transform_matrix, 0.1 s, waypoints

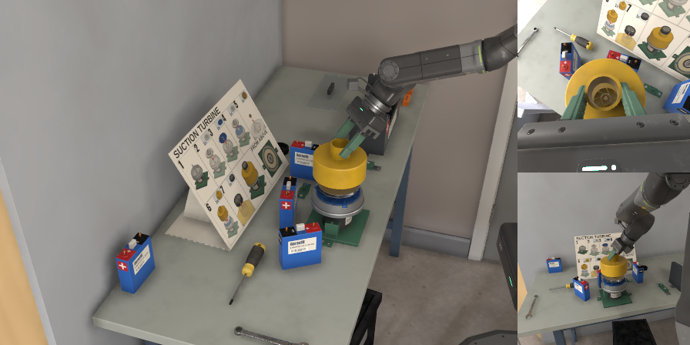R 598 -99 245, 59 23 -77, 37 -93 0, 48. Camera 635 1288 1129, 10 -82 -57, -99 -10 -3
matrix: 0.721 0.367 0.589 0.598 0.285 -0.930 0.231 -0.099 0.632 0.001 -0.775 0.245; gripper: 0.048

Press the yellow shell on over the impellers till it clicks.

matrix: 0.722 0.350 0.596 0.599 0.269 -0.937 0.224 -0.098 0.637 -0.001 -0.771 0.211; gripper: 0.040
